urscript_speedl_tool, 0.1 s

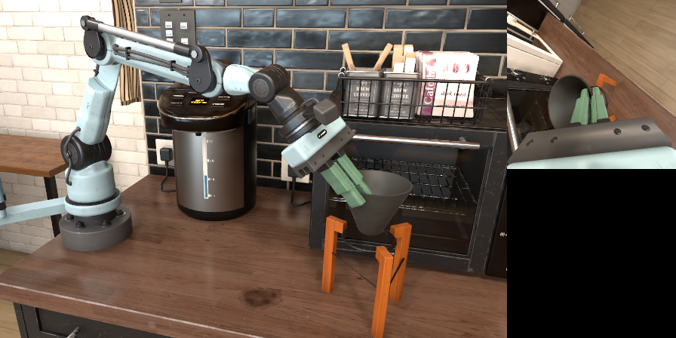R 158 252 584, 63 74 -23, -70 40 -60, 8. Camera 484, 0 34 94, 100 0 0

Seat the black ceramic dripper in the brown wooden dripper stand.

speedl(in_tool([-0.048, 0.037, 0.071, 0.00, 0.00, 0.00]), a=5)
rq_move(255)
